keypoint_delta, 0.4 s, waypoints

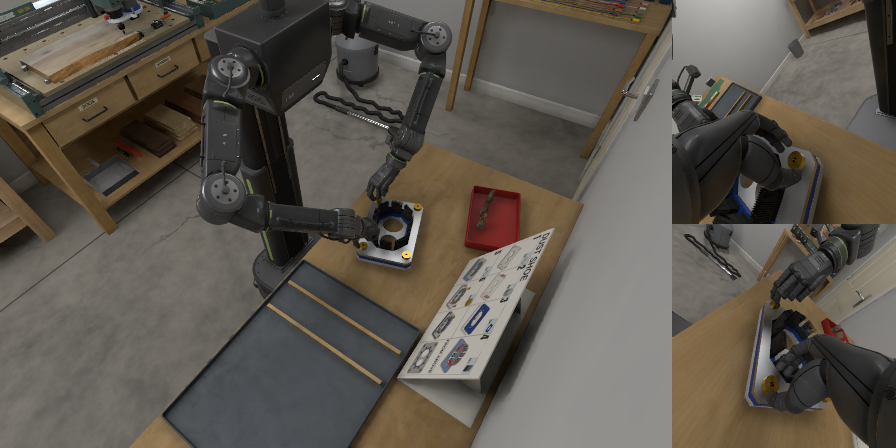R 30 949 705, -1 100 -1, 68 1 74, 29, tips 13 19 104, 20 60 106, 5 61 105, -8 33 54, -18 33 48. L 89 950 891, 1 100 1, 82 -2 57, 29, tips 12 -18 105, 20 -60 105, 5 -60 105, -8 -33 55, -18 -33 48. Base. Camera 1873, -4 78 63, 100 5 0

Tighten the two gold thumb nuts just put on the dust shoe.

R501502499517501488483500518t500500500i500500500m500500500r500501501l500500502 L499502501481502517508500480t500500499i500500500m500500500r500500500l501500501 B500500500
